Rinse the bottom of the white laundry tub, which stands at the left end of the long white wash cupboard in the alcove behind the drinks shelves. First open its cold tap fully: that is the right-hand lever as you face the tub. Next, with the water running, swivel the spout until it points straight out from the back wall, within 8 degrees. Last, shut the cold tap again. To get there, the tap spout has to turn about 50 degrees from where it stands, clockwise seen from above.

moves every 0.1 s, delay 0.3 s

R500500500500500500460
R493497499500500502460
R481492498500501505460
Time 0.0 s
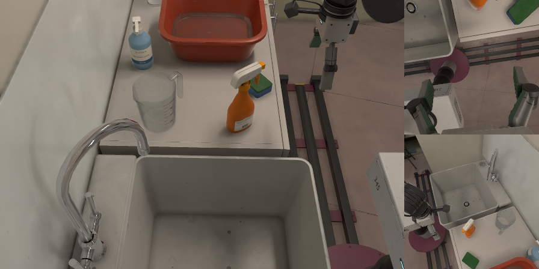C553 R568654423500600500499500600126e644539339

R465486494500502509460
R452482490500502512460
R443481482501502516460
R440484476501503518464
R440488468501504520500
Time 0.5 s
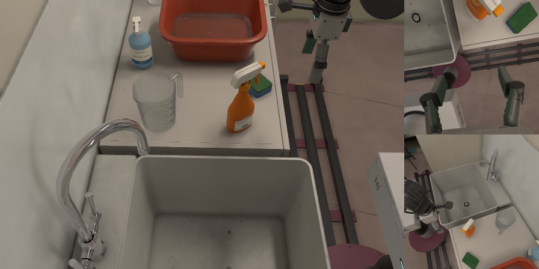C553 R560651421493600500501500600082e645539339

R442492463500504521500
R444497458500503522500
R447501455500503523500
R449504452500504524500
R451507451500504524500
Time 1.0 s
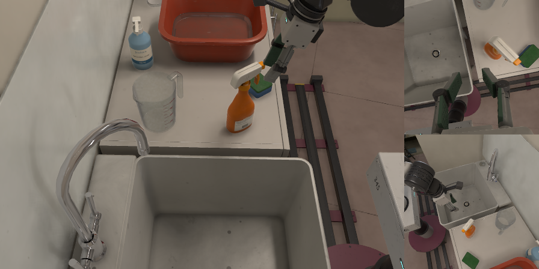C553 R534645408467594502506500600039e648539338

R452509450500504523500
R454512450500503523500
R454514450500503523500
R455517451501503523500
R455518451500504522500
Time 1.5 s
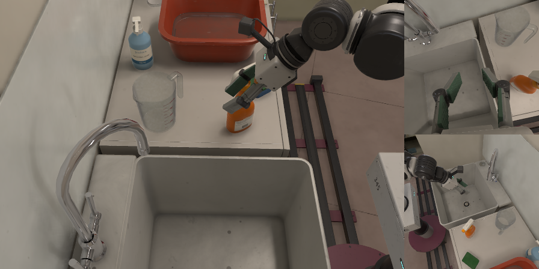C553 R512648387437578505511503599039e651540338

R455520452500503521500
R455522453500503520500
R454525456500502519500
R452527459500502517500
R451529464500502514500
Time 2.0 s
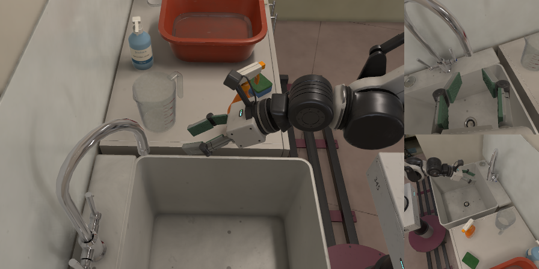C553 R492655365416553510515507599039e633539345

R448531470500501509500
R446533478
R444533488
R442532497
R443529504
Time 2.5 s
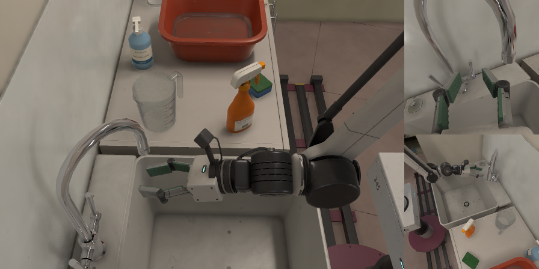C553 R471668348406533513517510598039e592549343

R445525510
R452520511
R459516511
R468512508
R476509506
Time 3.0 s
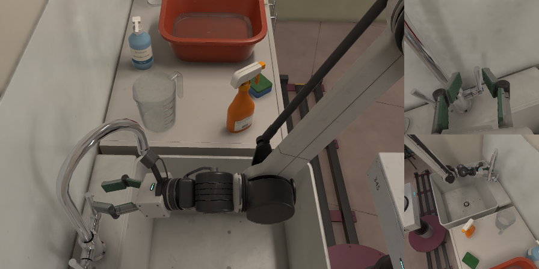C553 R445681348406533512517511598039e569564342

R485505503
R493503502
hold
R500500500
hold
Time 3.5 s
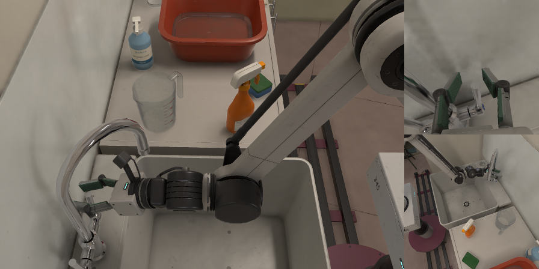C553 R433686350406533512517511598039e560572343

R500500499500500500460
hold
R500500500
hold
hold
hold
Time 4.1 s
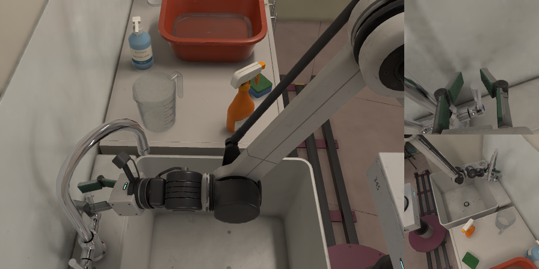C553 R433686350406533512517511598027e560572343

hold
hold
hold
R504499496499499501500
R511498496497498501500
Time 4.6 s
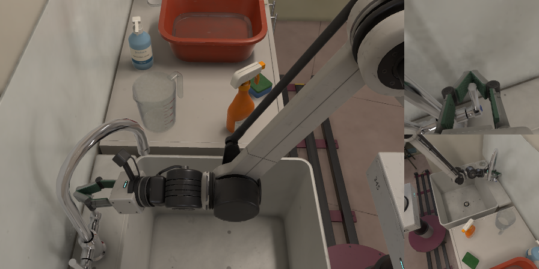C553 R433686352406533513517510598000e560572344

R521500496496496500500
R532502496494493499500
R537507497495491496500
R537512497496489493500
R534517497499487490500
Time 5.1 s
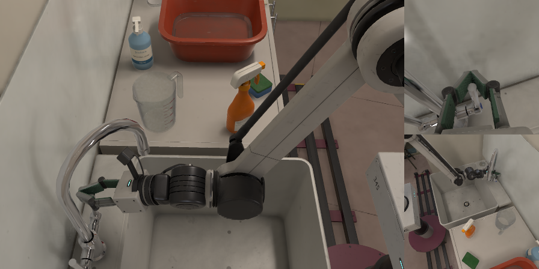C553 R436686352406532509513513598000e560572345

R532521497502485489500
R528524497507486489500
R523526497510488490500
R517524497511492493500
R512522498508495495500
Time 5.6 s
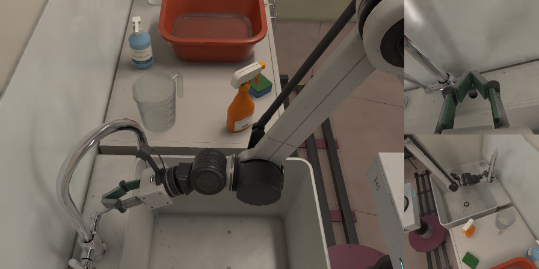C553 R448693351410542490496515599000e563570351

R508516499505498497500
R506511499
hold
hold
hold
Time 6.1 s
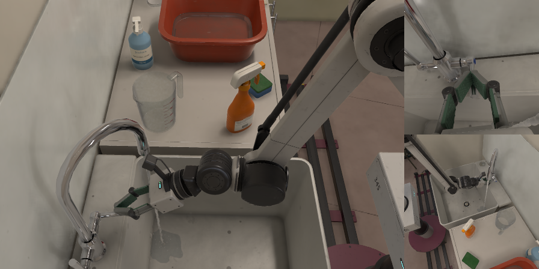C553 R452700350413547488488503599000e561572352

hold
R504508500
hold
hold
R512500499501499496540
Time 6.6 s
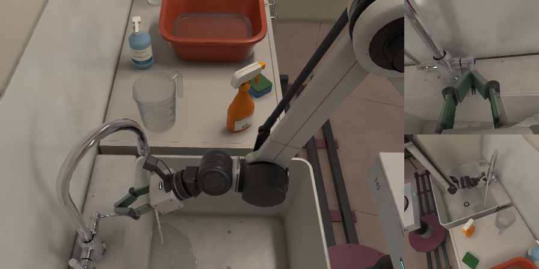C553 R452700350413547488488503599000e560572352

R521491499501499496540
R535479500500499497540
R542468502500498499540
R546463507500494502534
R547462513500489504500
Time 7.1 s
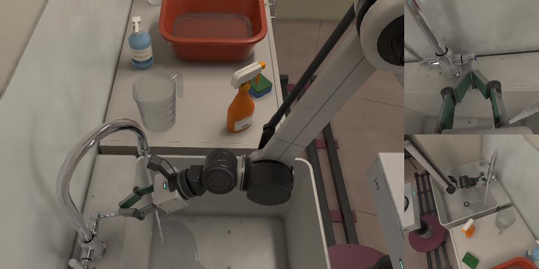C553 R457699350414549488487503599010e563570352

R543461523499486505500
R536461531499485506500
R524460537499485507500
R511461540500486507500
R494463534500487506500
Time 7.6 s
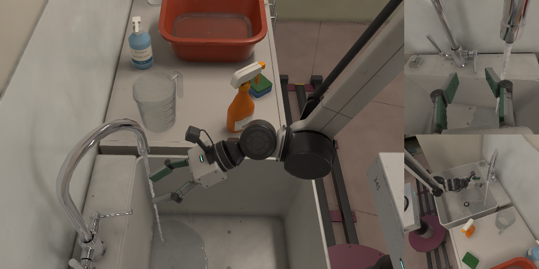C553 R477682356414546476475502597050e581556357

R480467524500489505500
R470473509
R466479499499497502500
R471486492
R478492492
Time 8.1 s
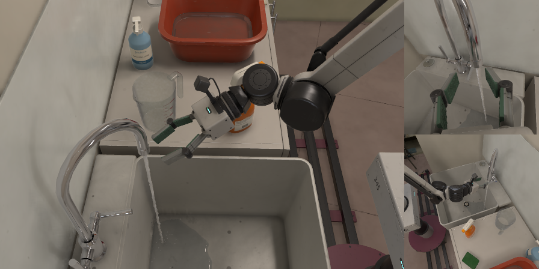C553 R477666370417539459456500590050e595550365

R488497495
R495499497
hold
hold
hold
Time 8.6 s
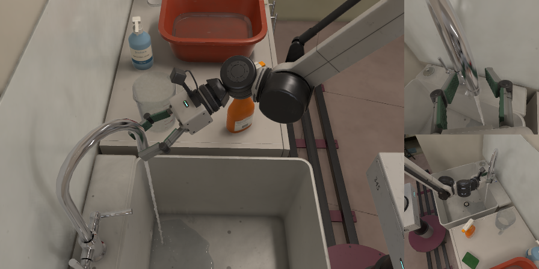C553 R467661368418537458454500589050e593551363

hold
hold
hold
hold
R500500500500500500463
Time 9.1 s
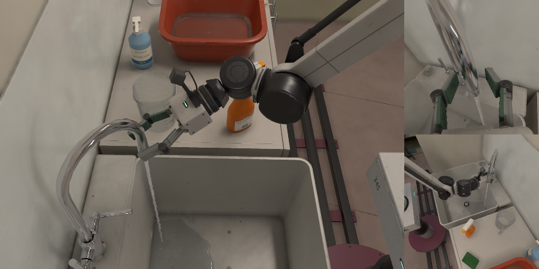C553 R467661368417537458455500589050e593551363

hold
hold
hold
hold
hold
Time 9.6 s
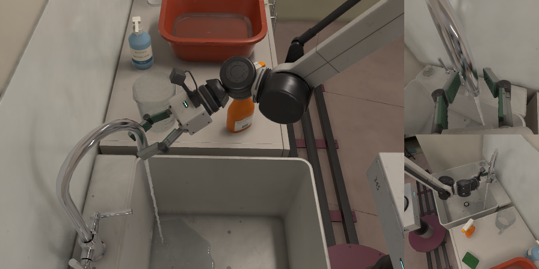C553 R467661368417537458455500589038e593551363

hold
R500500500500500500492
hold
R504500496500502500500
R509500491500505500500
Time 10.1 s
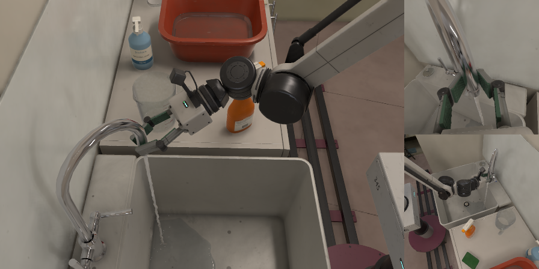C553 R467661368417537458455500589019e593551363

R516500483500510500500
R521500476500513500500
R523500470500515499500
R523501467500516499500
R520501466500517500500
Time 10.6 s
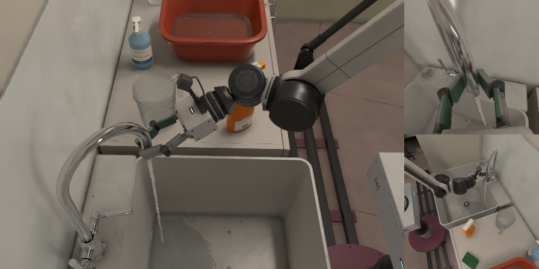C553 R470661364414537465462500593019e596549361

R518501465500516500500
R514501467500514500500
R511501469500512500500
R509501472500511500500
R507502473501511500500
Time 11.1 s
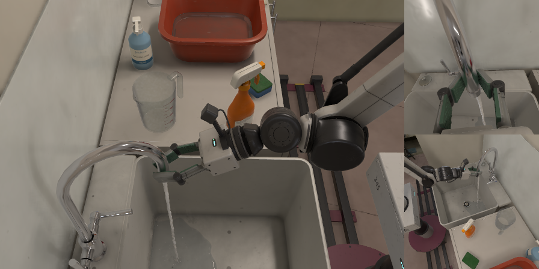C553 R479661351408538488487500599018e605544349

R506502472501511499504
R505501473500511499500
R503501477500509499500
R503501482500507500500
R502501489500504500500
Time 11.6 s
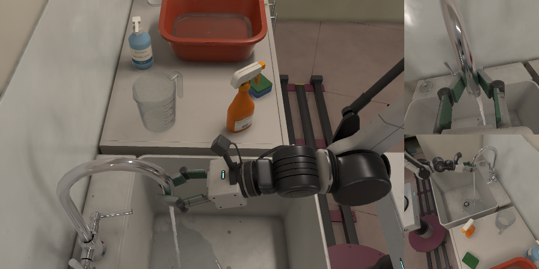C553 R482660338407537505506500600018e608543342

hold
hold
hold
hold
hold
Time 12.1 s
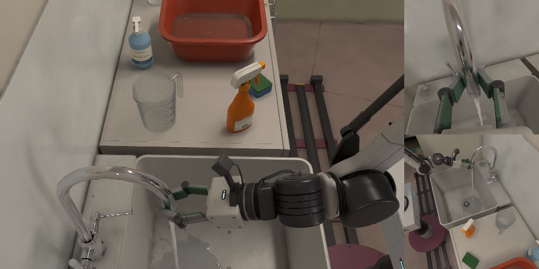C553 R483660333408537513514500599017e607544338

hold
hold
R502501499500500499526
hold
hold
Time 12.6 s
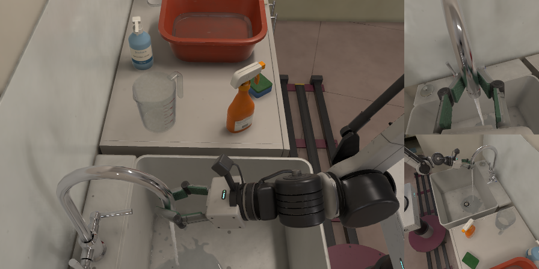C553 R483660333408537513514500599017e607544338

hold
hold
hold
R501500500
R509502499
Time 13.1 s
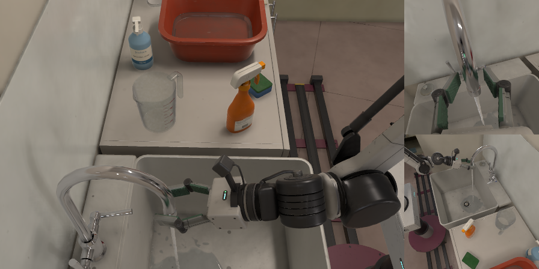C553 R483661332408538513514500599044e608544337

R520505498
R531512501500498498500
R535520507501496496500
R529530518501493492500
R517537527501491488500
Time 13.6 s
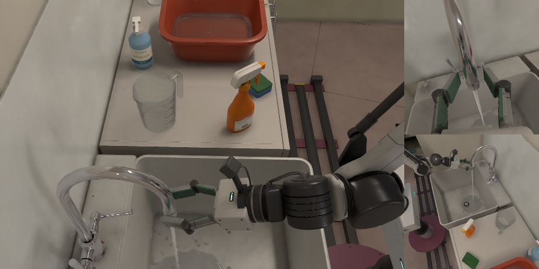C553 R487662332408538513514500599044e608543337

R499541533501489486500
R484542534501488484500
R471542530501488484500
R463542525501488485500
R458541519501491489500
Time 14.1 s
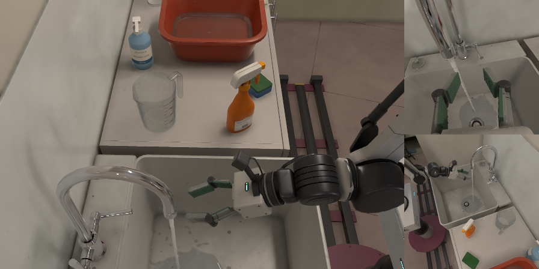C553 R495676342414550503502497600044e603545341

R454541514
R453540508
R453539504
R458534501
R464529499
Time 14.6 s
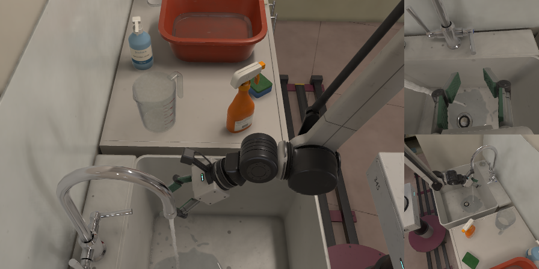C553 R477695351424564493488496599044e582555350

R472522498
R480517498
R488510498
R495505499
hold
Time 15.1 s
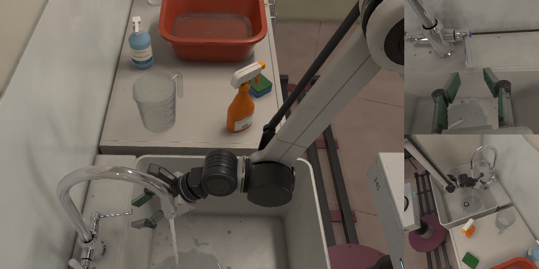C553 R461709351424564493488496599044e564569351

hold
hold
hold
hold
hold
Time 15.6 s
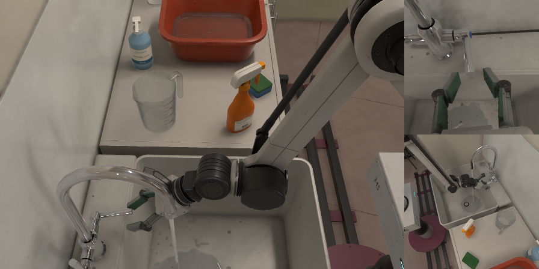C553 R459711351424564493488496599044e561572351

R500500500500500500460
R500500500500500500460
R500500500500500500460
R500500500500500500462
hold
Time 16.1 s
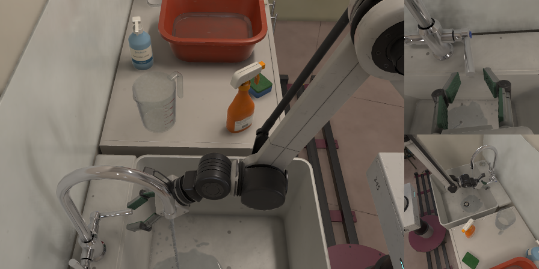C553 R459711351424564493488496599042e561572351

hold
hold
hold
R500496500499500500500
R499489500498499500500
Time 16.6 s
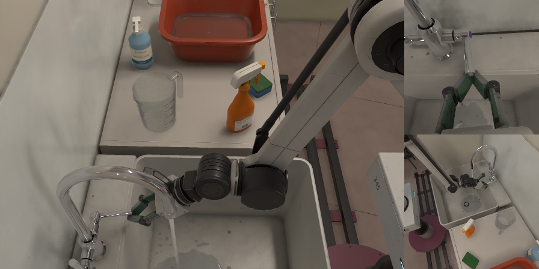C553 R459711351424564493488496599000e561572351

R498480500496499500500
R495470499495500501500
R490466499494501501500
R487462500493502502500
R482464500493503502500
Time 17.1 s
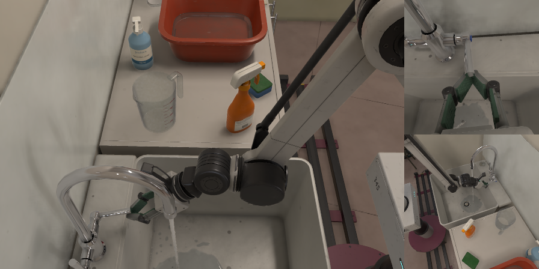C553 R458707351424565491487499599000e563570351

R477468500494504502500
R473474500495505503500
R470480500496506504500
R470486500497506503500
R472496500498505503500
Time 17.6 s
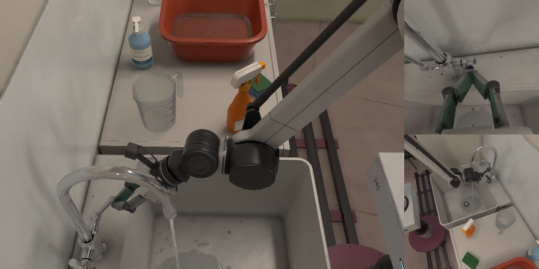C553 R451694351424564488491509599000e571563351

R480496500
R487498500499502502500
hold
R490503500
R491499500
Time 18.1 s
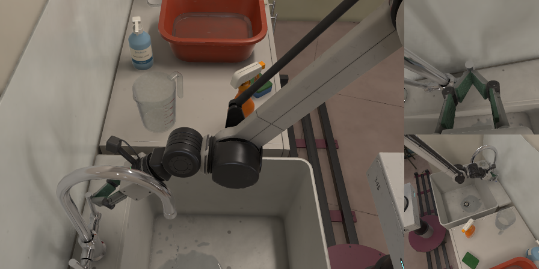C553 R442689351422562491498512599000e570564350

hold
hold
hold
R499501500500500502540
R510497501500500502540
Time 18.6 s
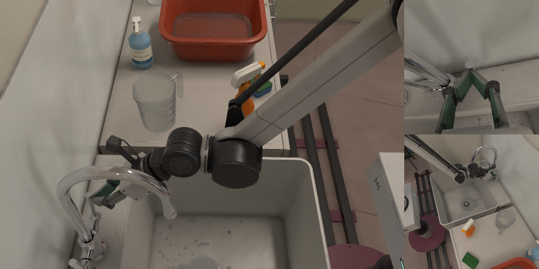C553 R442689351422562491499513599000e570563350

R527491504500500502540
R543484508500500501540
R550480513500500500540
R550479516500500500529
R548477520
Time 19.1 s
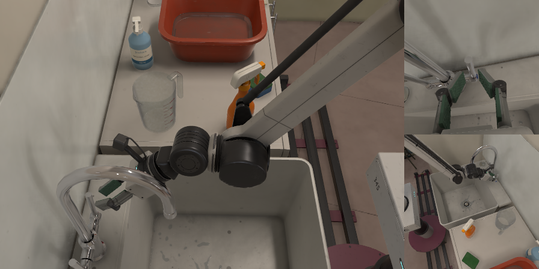C553 R448687351421561491498513599033e572562350

R545477521
R538480521
R531483519
R523487515
R516490511
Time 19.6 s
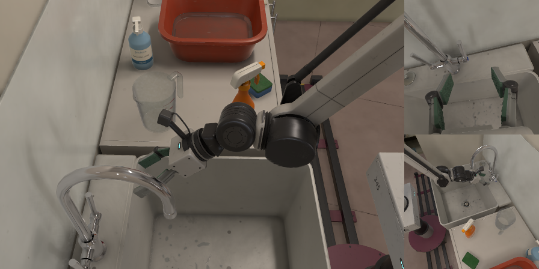C553 R469678360421561491498513599069e590551352

R508495506
hold
hold
R500500500
hold
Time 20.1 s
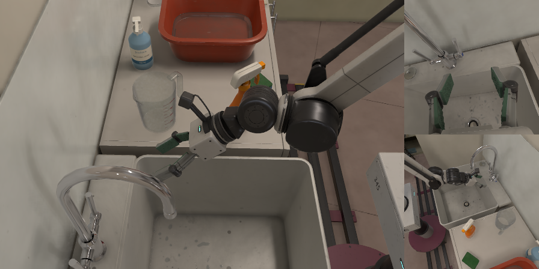C553 R477673365421561491498513599069e601546353

hold
hold
hold
hold
hold
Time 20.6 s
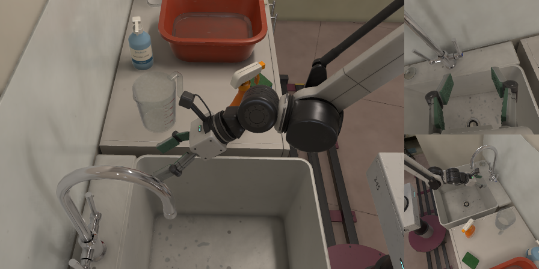C553 R477673366421561491498513599069e601546353

hold
hold
hold
hold
hold
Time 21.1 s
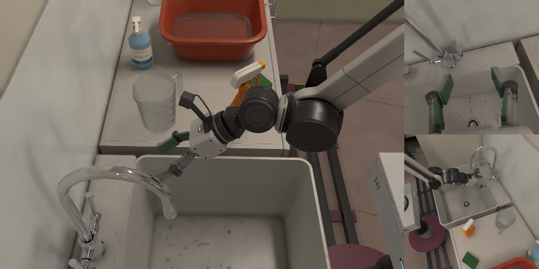C553 R477673366421561491498513599069e601546353

hold
hold
hold
hold
hold
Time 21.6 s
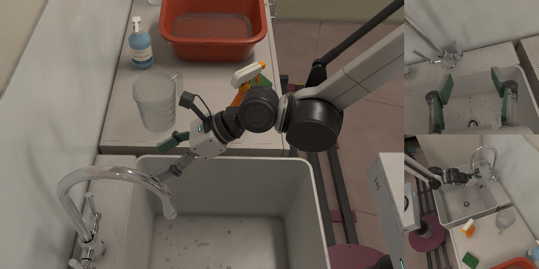C553 R477673366421561491498513599069e601546353

done
